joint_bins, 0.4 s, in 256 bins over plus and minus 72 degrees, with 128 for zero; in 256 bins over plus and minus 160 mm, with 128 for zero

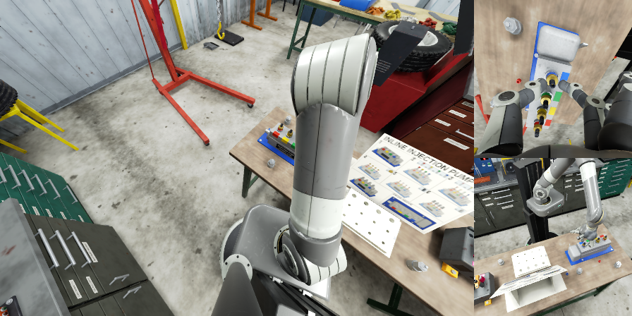R joints -39 33 -52 109 13 66 143, 554 -15 181, -5 1 -100, -99 15 5, 20, tips 0 -23 176, 30 120 161, 0 21 178, -30 119 162. Torso joints 818. Base. Camera 2 180 819, 46 17 -87, 35 -94 0

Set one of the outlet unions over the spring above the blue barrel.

127 125 128 128 124 130 125 41 128 124 128 128 129 127 128 132 128 128 131 125 128 128 128 128
